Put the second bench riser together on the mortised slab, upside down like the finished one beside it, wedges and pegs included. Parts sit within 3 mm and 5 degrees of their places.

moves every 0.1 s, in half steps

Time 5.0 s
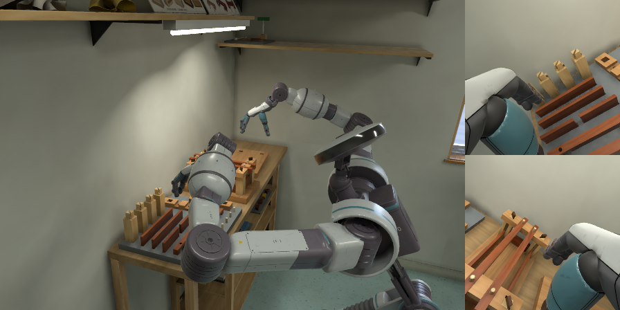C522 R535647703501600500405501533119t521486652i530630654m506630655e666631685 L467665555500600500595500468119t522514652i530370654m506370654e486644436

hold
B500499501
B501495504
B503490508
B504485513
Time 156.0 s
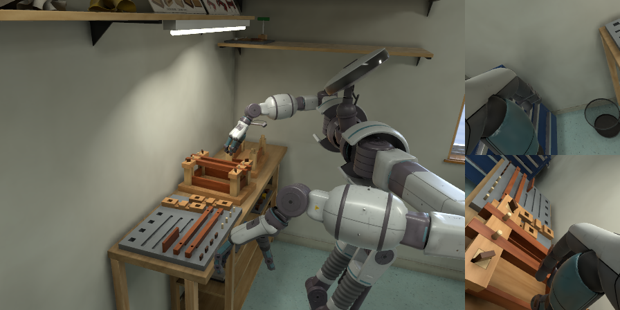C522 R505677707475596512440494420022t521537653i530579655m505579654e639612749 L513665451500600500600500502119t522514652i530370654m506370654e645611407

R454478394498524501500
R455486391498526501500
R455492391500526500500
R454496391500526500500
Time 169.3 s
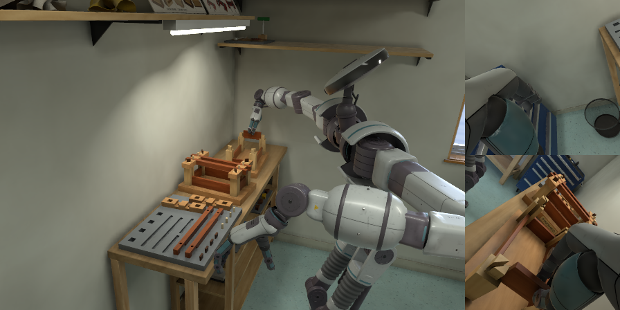C522 R540684819480598503471497404006t521544652i529571654m506572654e605615749 L513665451500600500600500502119t522514652i530370654m506370654e645611407

R499500503t503521492
hold
hold
hold
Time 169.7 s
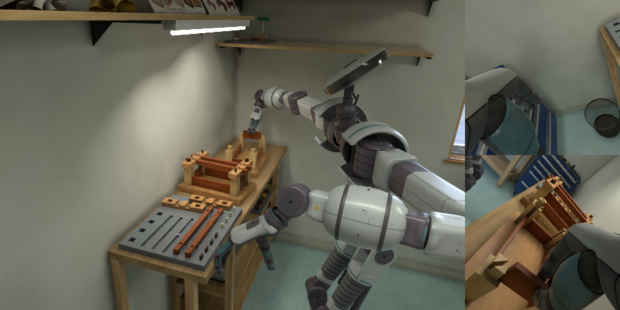C522 R540684819479598500471494404006t521544652i529571654m506572654e600616748 L513665451500600500600500502119t522514652i530370654m506370654e645611407

Rt503522492i500482493
R498510501
R499532503
R497554504500498500500
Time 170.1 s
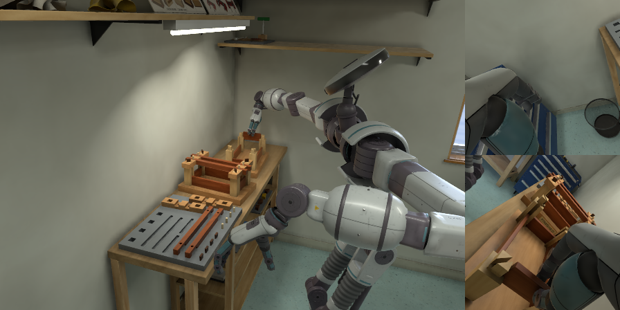C522 R540688819479598500471494404006t521544652i529571655m506572654e598618748 L513665451500600500600500502119t522514652i530370654m506370654e645611407

R499568503e434554478
R497568499502500499500e451552486
R500542500e480532490
R502516499e494514496
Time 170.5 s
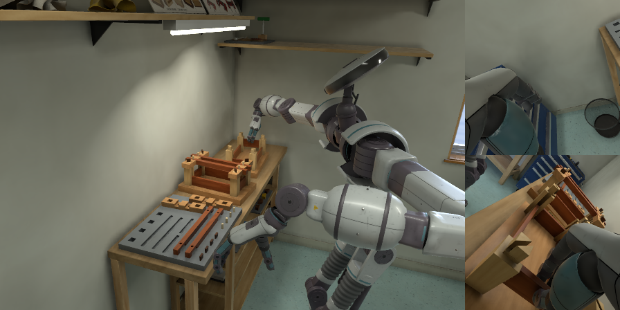C522 R540699820479598500471494404006t521544652i529571655m506572654e588627745 L513665451500600500600500502119t522514652i530370654m506370654e645611407

Re496502502
hold
hold
hold
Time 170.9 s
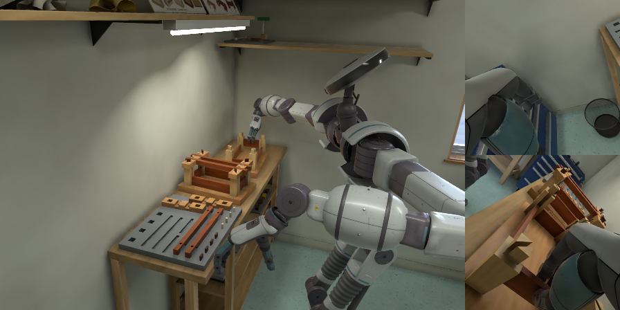C522 R540699819480598500472495404006t521544652i529571655m506572654e588628744 L513665451500600500600500502119t522514652i530370654m506370654e645611407

R500502500
B500499500
R497500495 B499497500
R495500489 B498494500
